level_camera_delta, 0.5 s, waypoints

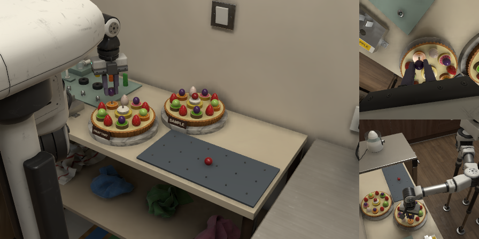R -213 620 1221, 0 100 0, 93 0 37, 22. Base. Camera 729, 1 51 86, 100 -3 0

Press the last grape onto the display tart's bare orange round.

R500537500500500500488 B500500500
